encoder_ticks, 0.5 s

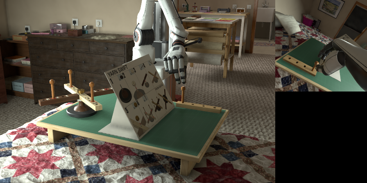R joints -55 9 131 -111 36 136, 475 408 911, 25 24 -94, 96 5 27, 35, tips 21 39 177, 33 95 178, 9 95 178, -14 57 93, -30 56 84. Torso joints 470. Base. Camera 1986 886 1348, -86 -41 -30, -43 90 0
1426,2150,3537,782,2459,3593,35,21,39,177,33,95,178,9,95,178,-14,57,93,-30,56,84,470,0,0,2048

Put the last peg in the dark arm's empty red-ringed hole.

1429,2212,3521,703,2471,3676,34,21,39,177,33,95,179,9,95,178,-14,57,93,-30,56,84,470,0,0,2048
